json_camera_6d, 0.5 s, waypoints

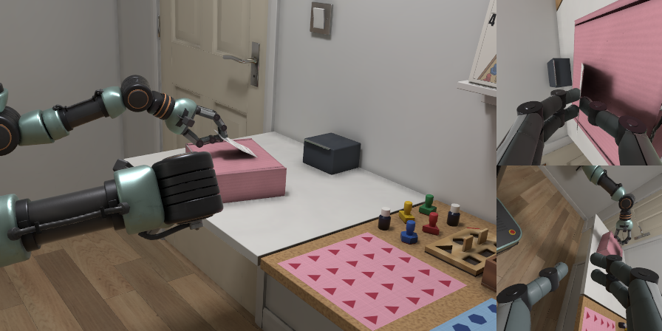R -132 53 856, -27 12 95, 40 -89 22, 27, tips 0 -23 145, 12 21 147, -12 22 147. L -72 -77 1424, 80 39 47, -50 86 14, 0, tips 0 7 144, 12 -6 146, -12 -7 146. Base. Camera 561, 3 -94 -35
{"right": {"position": [-0.132, 0.053, 0.856], "rotation": [-0.875, -0.443, -0.197, 0.399, -0.889, 0.224], "gripper": 0.027, "thumb": [0.000, -0.023, 0.145], "index": [0.012, 0.021, 0.147], "middle": [-0.012, 0.022, 0.147]}, "left": {"position": [-0.072, -0.077, 1.424], "rotation": [0.349, 0.339, -0.874, -0.495, 0.858, 0.136], "gripper": 0.000, "thumb": [0.000, 0.007, 0.144], "index": [0.012, -0.006, 0.146], "middle": [-0.012, -0.007, 0.146]}, "base": [0.000, 0.000, 0.000]}

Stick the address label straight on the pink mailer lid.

{"right": {"position": [-0.132, 0.053, 0.856], "rotation": [-0.874, -0.444, -0.197, 0.400, -0.889, 0.224], "gripper": 0.027, "thumb": [0.000, -0.023, 0.145], "index": [0.012, 0.021, 0.147], "middle": [-0.012, 0.022, 0.146]}, "left": {"position": [-0.075, -0.054, 1.432], "rotation": [0.349, 0.341, -0.873, -0.563, 0.821, 0.096], "gripper": 0.000, "thumb": [0.000, 0.002, 0.141], "index": [0.012, 0.001, 0.143], "middle": [-0.012, -0.003, 0.144]}, "base": [0.000, 0.000, 0.000]}
